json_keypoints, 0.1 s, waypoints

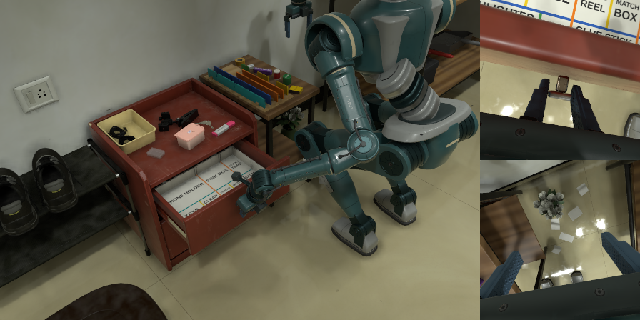R 604 -130 598, -1 0 -100, -1 -100 0, 110. L 50 549 340, 42 4 -91, 9 -100 0, 30. Base. Camera -805 1071 1386, 66 -40 -64, -56 -83 -7
{"right": {"points": [604.6, -129.5, 717.7, 604.2, -65.0, 597.4, 603.5, -195.0, 598.0]}, "left": {"points": [-0.7, 544.0, 449.2, 52.1, 523.8, 340.5, 47.4, 573.6, 340.5]}, "base": [0.0, 0.0, 0.000]}

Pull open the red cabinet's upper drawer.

{"right": {"points": [603.8, -130.2, 717.9, 603.9, -65.2, 598.0, 603.8, -195.2, 597.9]}, "left": {"points": [-29.5, 539.0, 450.8, 21.5, 526.9, 341.4, 17.7, 561.5, 341.4]}, "base": [-0.4, 0.0, 0.000]}
